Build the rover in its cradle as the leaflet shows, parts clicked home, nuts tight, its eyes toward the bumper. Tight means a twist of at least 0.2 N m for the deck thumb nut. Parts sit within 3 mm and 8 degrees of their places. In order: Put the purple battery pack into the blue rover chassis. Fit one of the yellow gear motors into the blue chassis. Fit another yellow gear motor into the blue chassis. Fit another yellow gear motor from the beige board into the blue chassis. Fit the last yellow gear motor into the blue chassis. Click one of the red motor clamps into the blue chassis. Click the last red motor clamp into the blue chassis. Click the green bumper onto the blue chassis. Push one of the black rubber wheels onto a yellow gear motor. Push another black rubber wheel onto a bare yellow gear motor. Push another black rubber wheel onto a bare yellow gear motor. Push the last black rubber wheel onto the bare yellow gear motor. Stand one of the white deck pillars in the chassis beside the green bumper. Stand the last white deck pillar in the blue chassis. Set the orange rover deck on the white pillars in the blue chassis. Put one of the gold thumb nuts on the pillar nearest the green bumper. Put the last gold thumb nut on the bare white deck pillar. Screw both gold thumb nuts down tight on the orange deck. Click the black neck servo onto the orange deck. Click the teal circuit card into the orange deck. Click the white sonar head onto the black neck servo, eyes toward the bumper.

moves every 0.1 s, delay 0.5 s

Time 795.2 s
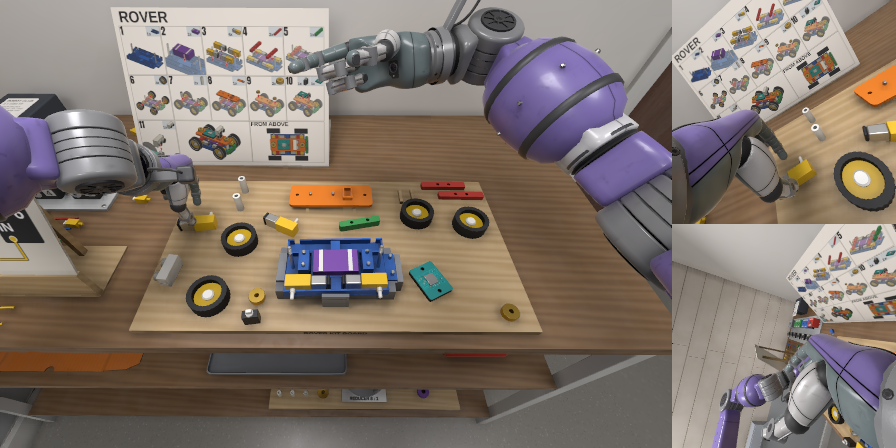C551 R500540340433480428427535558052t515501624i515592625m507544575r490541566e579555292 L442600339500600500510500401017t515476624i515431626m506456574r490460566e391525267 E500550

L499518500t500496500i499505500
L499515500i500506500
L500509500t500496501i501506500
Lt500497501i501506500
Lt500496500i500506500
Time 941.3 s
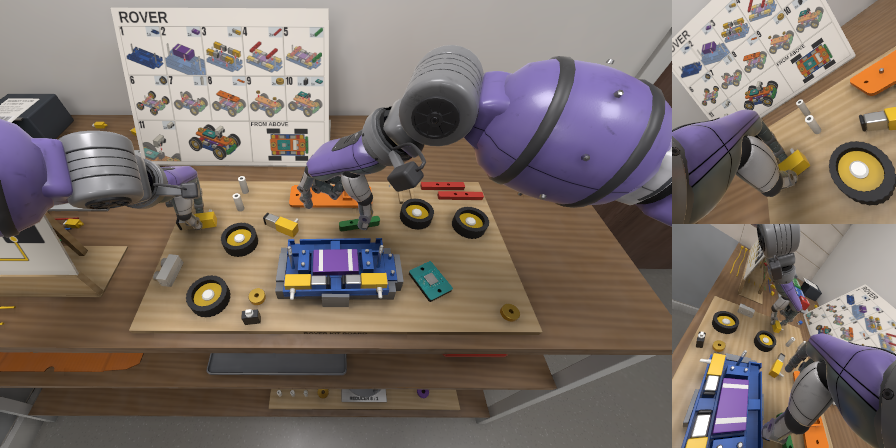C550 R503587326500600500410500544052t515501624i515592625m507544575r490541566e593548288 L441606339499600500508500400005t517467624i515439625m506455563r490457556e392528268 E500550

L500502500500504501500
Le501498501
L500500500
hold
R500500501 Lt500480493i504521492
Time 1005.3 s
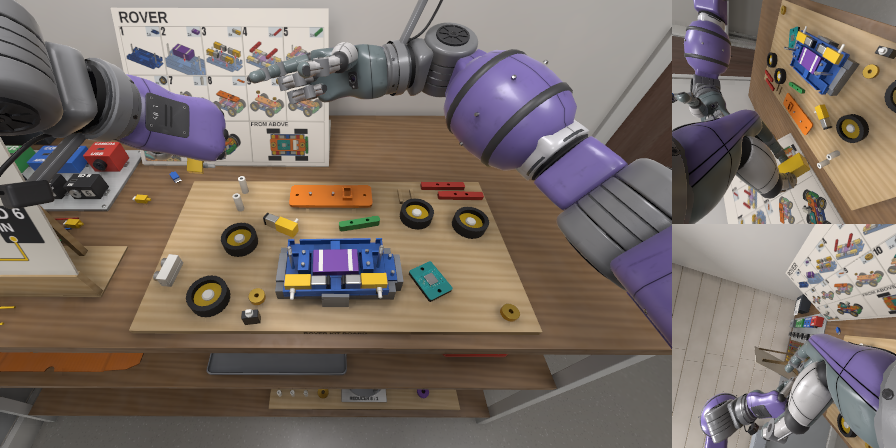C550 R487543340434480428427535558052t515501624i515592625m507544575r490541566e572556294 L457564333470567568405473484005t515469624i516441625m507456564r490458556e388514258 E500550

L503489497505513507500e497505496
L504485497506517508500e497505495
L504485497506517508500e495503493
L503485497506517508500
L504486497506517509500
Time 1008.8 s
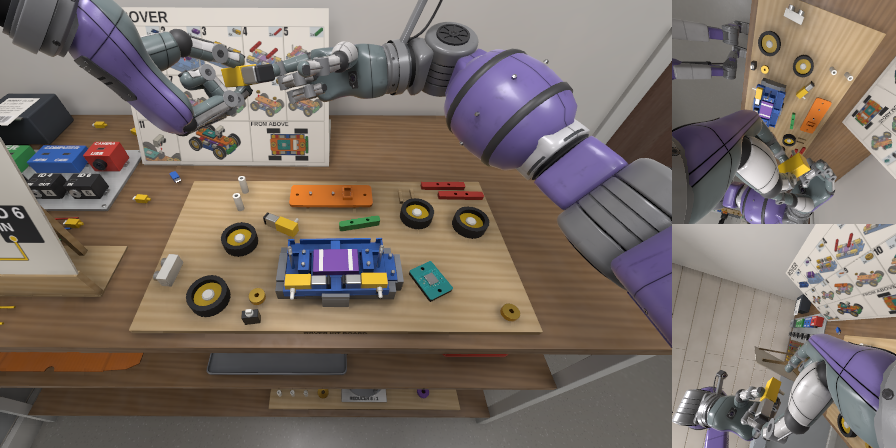C550 R488542340434480428427535558052t515501624i515592625m507544575r490541566e572556294 L477540331567520572486409538005t515469624i516441625m507456564r490458556e388515259 E500550

R504514496518494492500 L499495506496496499500
R503515496517494493500 L499491511492492498500
R503516496517495493500 L499492514489488497500
R504516496517496492500 L499495515488486497500
R504515495518495492500 L500503513487485496500
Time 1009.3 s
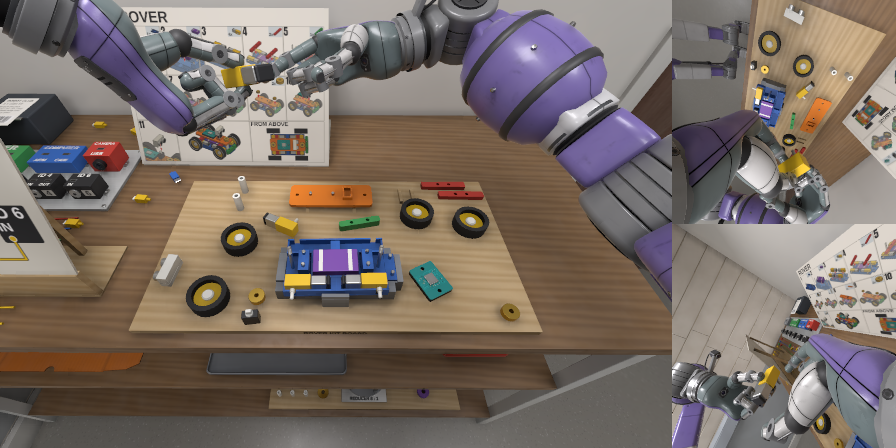C551 R492543336439510422426528561052t515501624i515592625m507544575r490541566e575550296 L477540331567520572486409538006t516469624i516441625m507455563r490457556e388515259 E500550

R504516495517495492500 L500510511487485496500
R503516495517495492500e509494498 L500516509488486496500
R503516495517495492500 L500520508488486496500
R503516495517495492500 L500521507487486497500e507496508
R503516495517495492500 L500521507487486497500
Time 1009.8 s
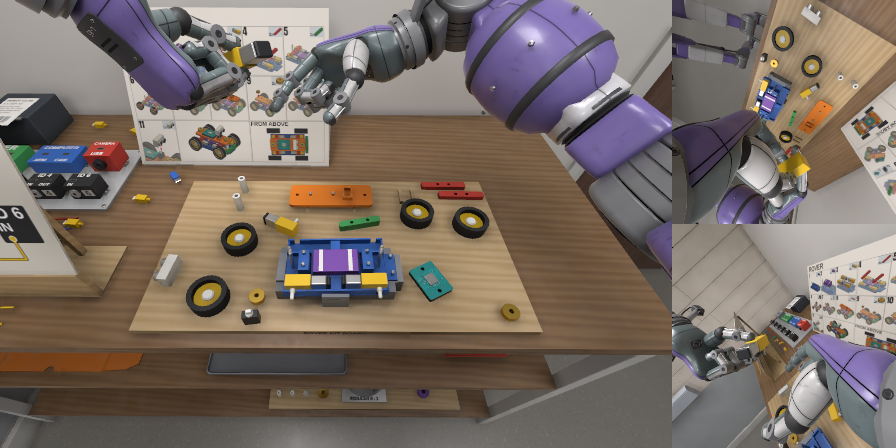C551 R494553334450542425424519562052t515501624i515592625m507544575r490541566e577547295 L476537337554530579474417549006t516469624i516441625m507455563r490457556e392511264 E500550

R504516495517495493500 L500520508488486496500
R503517494517495493500 L500523508487486496500
R503517494517495492500 L500521508487486496500
R503516494517495492500 L501521508487486497500
R504517494517495492500 L501521508488486497500
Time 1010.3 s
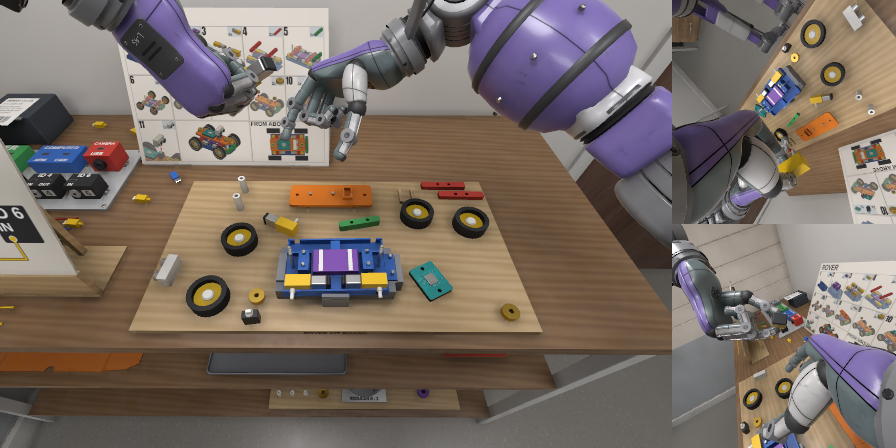C551 R496562332464570438420511559052t515501624i515592625m507544575r490541566e581546294 L475547342536546581455432558006t516469624i516441625m507455563r490457556e396510269 E500550

R504517494517495493500 L500521508488486497500
R504517492517495492500 L499521508487485496500e510503511
R504517492517495492500 L500522508487486496500e510502510
R505517492517495492500e511498494 L500522509488486496500t502473489
R505517493516495493500 L500521509488486496500
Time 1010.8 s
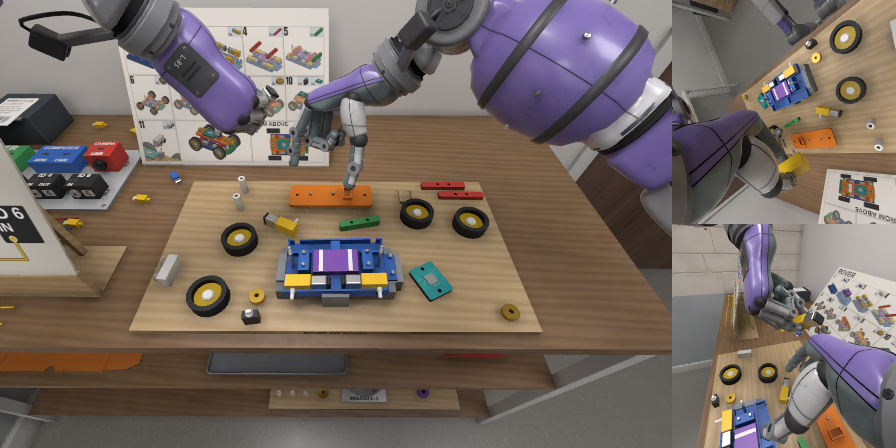C550 R499572330480590461416505554052t515501624i515592625m507544575r490541566e586546292 L475559346519563576436449558006t516469624i516441625m507455563r490457556e400512275 E500550

R504518494513496495500 L500521509487486496500
R503520495508498496500 L499522509487486497500
R501512498504499498500 L499521509488486497500
L499522509488485496500
L500521510488486496500
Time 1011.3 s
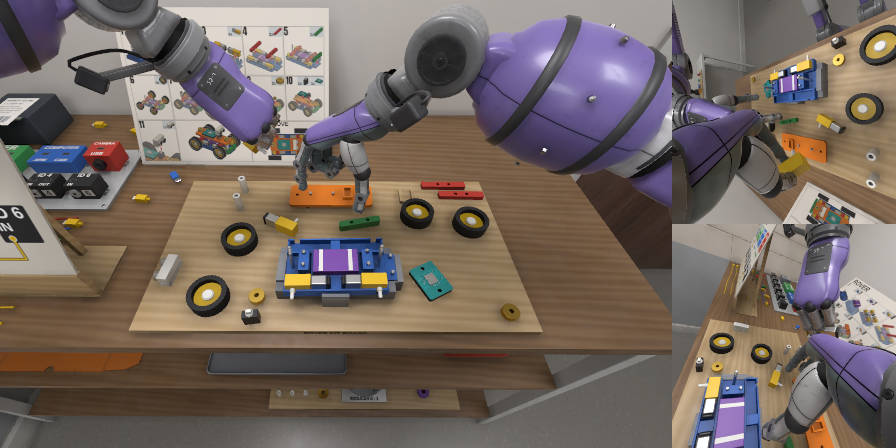C551 R501580328494599486412501547052t515501624i515592625m507544575r490541566e590546290 L474570349507576564421465550006t516469624i516441625m507455563r490457556e404513280 E500550

L499521510487486496500
L499521510487486497500
L499521511488486497500e516511511
L498521512488486497500
L498521513488486496500
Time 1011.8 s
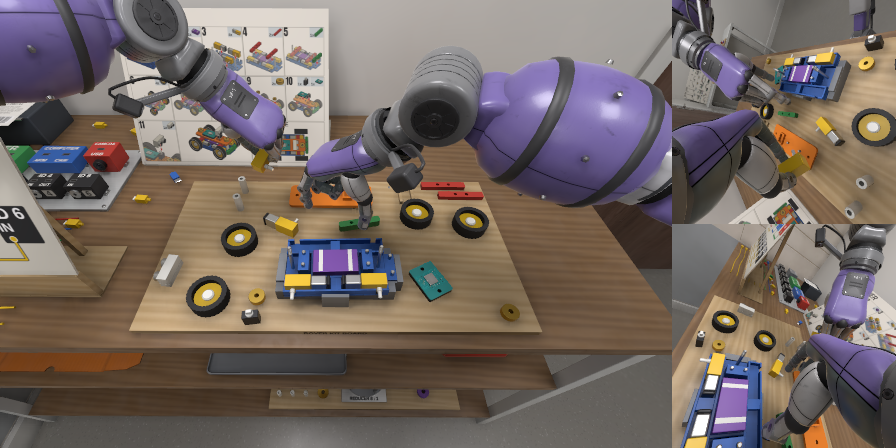C551 R503587326500600500410500544052t515501624i515592625m507544575r490541566e593548288 L473584354498590543407483531006t515469624i516441625m507455563r490457556e411521287 E500550

L498521512488486496500
L498521512488486497500
L499521509491490498500
L500521506494493498500
L500513503
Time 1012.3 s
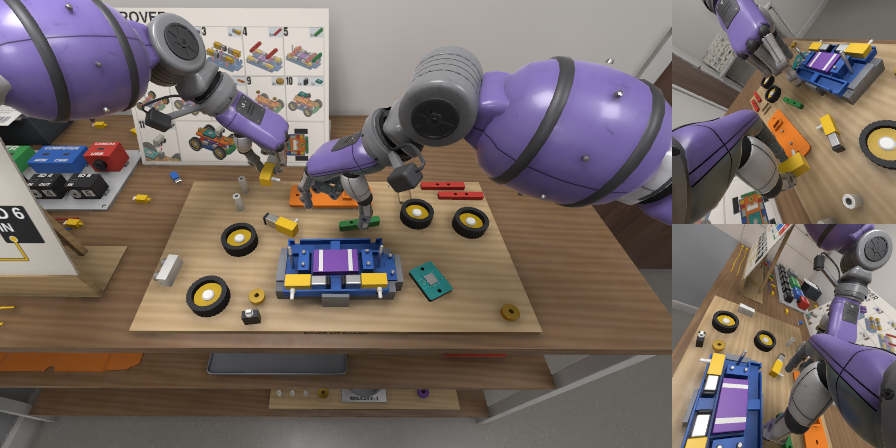C551 R503587326500600500410500544052t515501624i515592625m507544575r490541566e593548288 L473595359496598520401494510006t515469624i516441625m507455563r490457556e420528293 E500550

L499505501
hold
hold
L502489499500497500500
L504478497500492500500e486479497
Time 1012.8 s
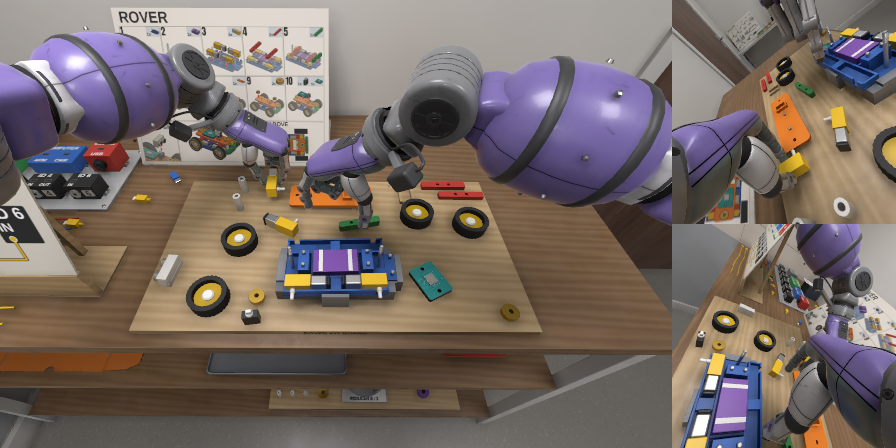C551 R503587326500600500410500544052t515501624i515592625m507544575r490541566e593548288 L472606363499600502400499491006t515469624i516441625m507455563r490457556e428538296 E500550

L507475493500487500500e479470491
L508479490500483500500
L505483488500480500500
L501486488500480499500
L495490486500480499500e479477486
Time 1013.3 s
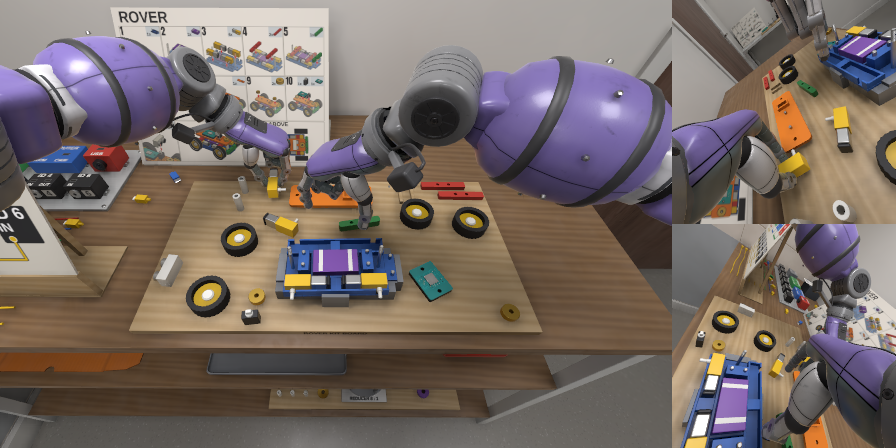C551 R503587326500600500410500544052t515501624i515592625m507544575r490541566e593548288 L473602362499600502401499486006t515469624i516441625m507455563r490457556e425534295 E500550

L489493486500480500500e480483485
L485495486500480500500e479486483
L482498485500480499500e480485482
L481498485500480499500e482488483
L481498486500480500500e483490483
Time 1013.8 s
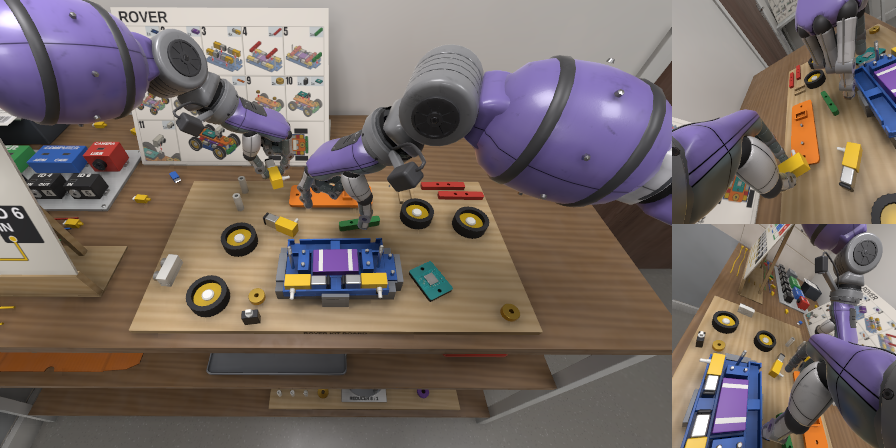C551 R503587326500600500410500544052t515501624i515592625m507544575r490541566e593548288 L474594356498600502411499454006t515469624i516441625m507455563r490457556e415520289 E500550

L481500487499480500500e482500484
L480501489500480500500e481507484
L479506490500479500500e480515484
L480507491500480500500e483516486
L480509493500480500500
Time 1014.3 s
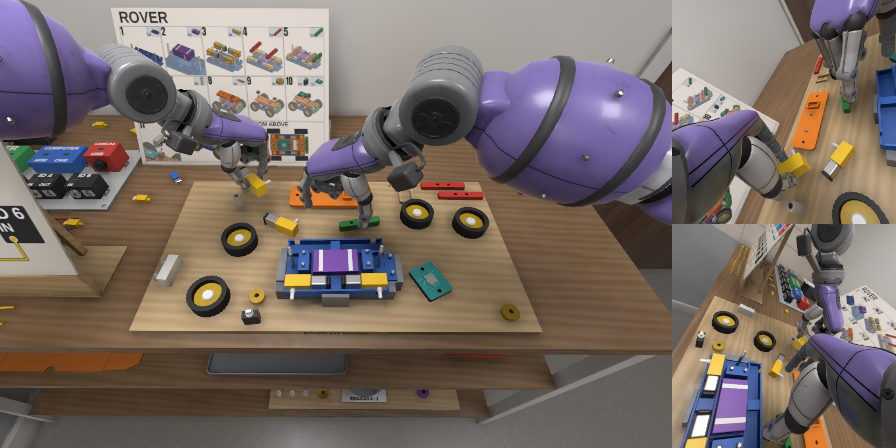C551 R503587326500600500410500544052t515501624i515592625m507544575r490541566e593548288 L465592348498600502433500426006t515469624i516441625m507455563r490457556e405513280 E500550

L480511495500480500500
L479513495500479500500
L479513494500480500500
L480513494500480500500
L481513495500481500500
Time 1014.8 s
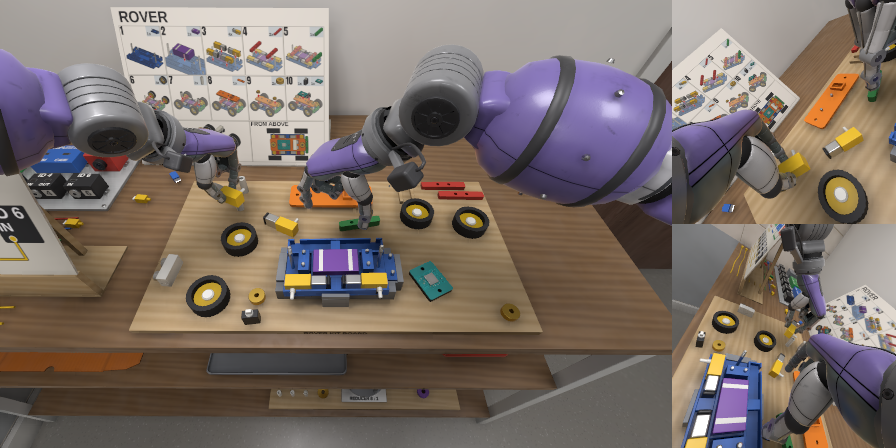C550 R503587326500600500410500544052t515501624i515592625m507544575r490541566e593548288 L455594343498600501464500407006t515469624i516441625m507455563r490457556e396519272 E500550

L485516496500485500500
L490517497500490500500
L495512498
hold
L500500501501500501500
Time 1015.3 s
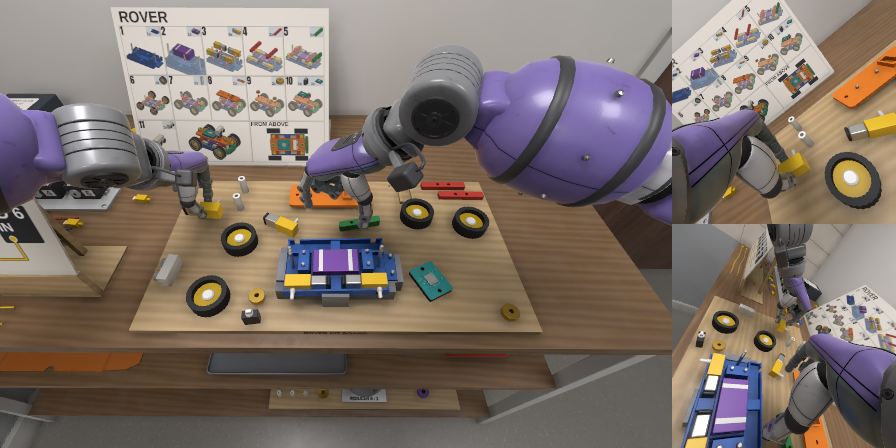C550 R503587326500600500410500544052t515501624i515592625m507544575r490541566e593548288 L444601340498600500500500400006t515469624i516441625m507455563r490457556e392524269 E500550

hold
L500500500
hold
L500501500499500500500e502498502
L500503500e502496503
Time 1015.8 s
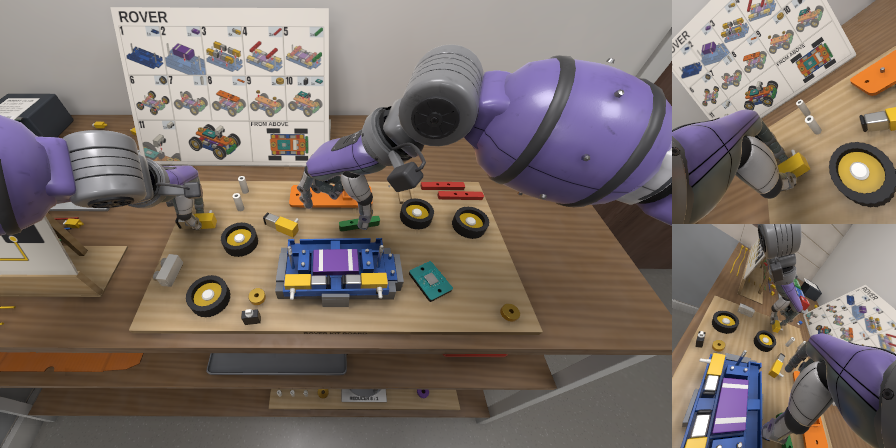C550 R503587326500600500410500544052t515501624i515592625m507544575r490541566e593548288 L441606340498600500509500400006t515469624i516441625m507455563r490457556e392527269 E500550

Re501499500 L501504500e501499503
L501504499
hold
hold
hold
R500494503495502502500 Lt502479493i503519493
